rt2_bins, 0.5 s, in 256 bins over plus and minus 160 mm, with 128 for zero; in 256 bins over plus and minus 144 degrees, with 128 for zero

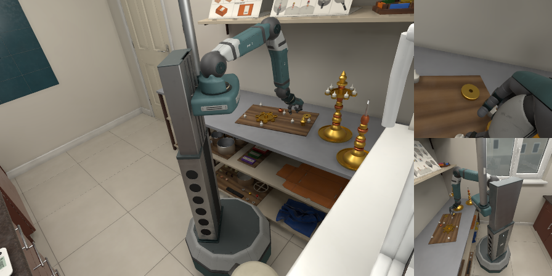R 452 400 92, -11 29 -95, 94 35 0, 15, tips 15 26 124, 15 68 126, 7 44 74. Base. Camera 244 -1036 865, -21 82 -53, 98 15 -15

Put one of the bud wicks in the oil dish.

0 125 134 85 128 128 128 220 128 130 128 128 126 128 128 128 128 128 128 128
